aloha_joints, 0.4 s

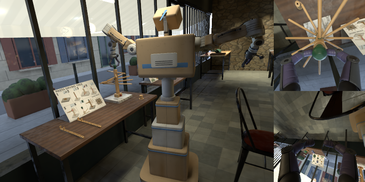R joints 64 125 -70 111 -49 25 -55, 244 -586 337, 53 16 -84, -72 60 -34, 23, tips 0 -20 130, 0 19 130. L joints 0 129 -23 99 -60 36 73, 240 600 359, 0 0 -100, -89 46 0, 30, tips 0 24 129, 0 -23 130. Torso joints 586. Base. Camera -1306 -246 582, 89 36 -28, 35 -93 -8
[0.008, 2.256, -0.406, 1.726, -1.056, 0.620, 1.269, 0.24, 0.000, 0.024, 0.129, 0.000, -0.023, 0.130, 1.109, 2.179, -1.227, 1.937, -0.856, 0.443, -0.953, 0.18, 0.000, -0.020, 0.130, 0.000, 0.019, 0.130, 0.586, 0.000, 0.000, 0.000]

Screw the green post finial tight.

[-0.047, 2.355, -0.509, 1.757, -0.853, 0.672, 0.424, 0.13, 0.000, 0.011, 0.123, 0.000, -0.001, 0.118, 1.111, 2.178, -1.231, 1.937, -0.854, 0.441, -0.954, 0.18, 0.000, -0.021, 0.130, 0.000, 0.019, 0.131, 0.587, 0.000, 0.000, 0.000]
